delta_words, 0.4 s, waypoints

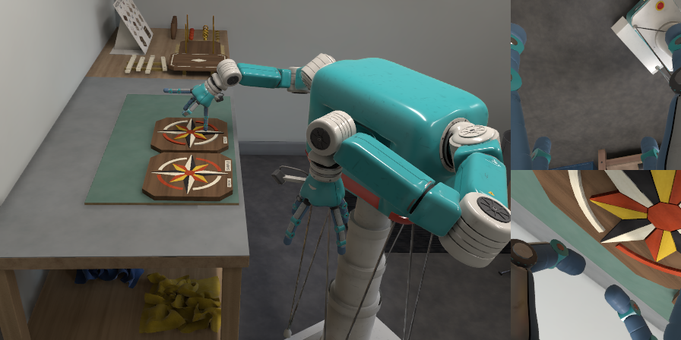R -211 698 1588, -72 70 1, -1 1 -100, 26, tips 0 -20 111, 97 0 108, 0 20 111, -95 0 110. L 156 595 808, 0 100 0, -54 0 84, 126, tips 0 73 123, 73 0 123, 0 -73 123, -73 0 123. Base. Camera 793, 3 50 87, 100 -5 0

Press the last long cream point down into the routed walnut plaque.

R left 1 down 9 away 1 tipleft 2 close 1t500499500i499500501m500500500r498500498 L left 1 up 1 away 1 tipaway 0 B500500500
